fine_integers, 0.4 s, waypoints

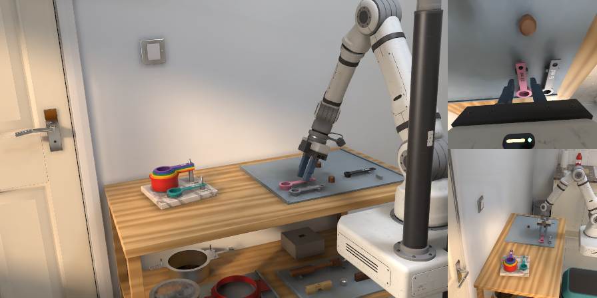R 473 122 43, 0 40 -92, -100 1 0, 34. Base. Camera -833 854 571, 91 -32 -27, -34 -94 -6
47259,12236,4306,-19854,20009,4135,3361,0,0,0

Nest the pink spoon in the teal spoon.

47200,12253,3545,-19854,20009,4125,2703,-10,-2,2
